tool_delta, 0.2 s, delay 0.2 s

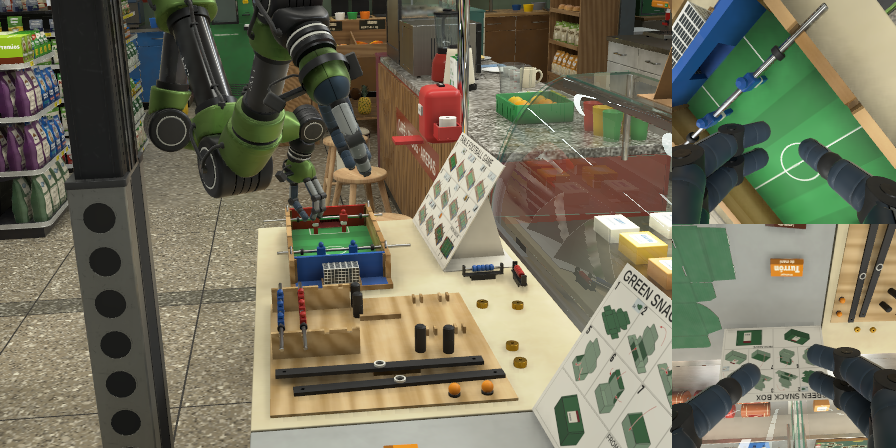R 21 254 1064, 34 94 5, -15 0 99, 36, tips 0 -27 145, 12 26 147, -12 26 147. L -89 620 2013, 20 96 -19, -72 28 64, 22, tips 0 20 145, 12 -19 146, -12 -19 147. Base. Camera 1559, -1 31 95, 100 4 0

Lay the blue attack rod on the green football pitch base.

R500500500500500500499t500500500i500500500m500500501 L568454520505494477501t500500500i500500500m500500499 B500500500
